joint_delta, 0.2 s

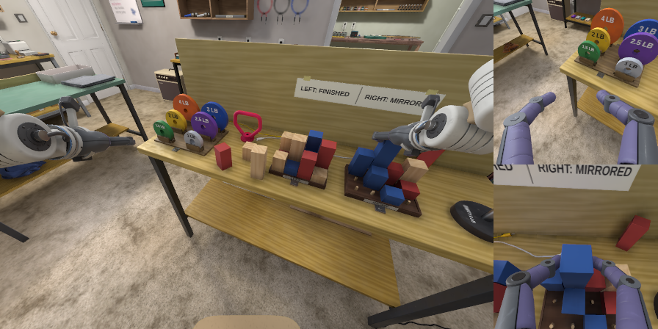R joints 138 46 -128 119 -74 -31 -88, 525 -411 150, 74 -34 -59, -41 -91 0, 36, tips 0 -26 145, 0 27 146. L joints 142 50 -125 131 -69 -31 -95, 504 354 158, 81 14 -57, 18 -98 0, 60, tips 0 39 146, 0 -37 147. Torso joints 365. Base. Head 0 41. Camera 121 0 422, 75 0 -66, 0 -100 0

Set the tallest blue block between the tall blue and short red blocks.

R478488477504517471524485t500523491i500468487 L501500500500500500500501t500500500i500500500 B500500500
